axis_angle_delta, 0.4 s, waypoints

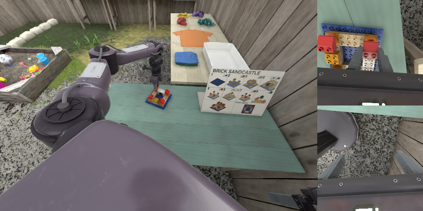R 315 -266 286, 0 0 -100, 70 -71 0, 110. L 550 425 76, 0 0 -100, 97 22 0, 30. Base. Head 39 55. Camera 110 46 660, 44 36 -83, 63 -78 0

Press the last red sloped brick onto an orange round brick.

right position: 0.0 0.0 0.0
left position: 0.0 0.1 -0.9; rotation: 0.27 0.33 -0.91 0.1; gripper: 0.0
base: 0.0 0.0 0.0
head: -0.1 0.0
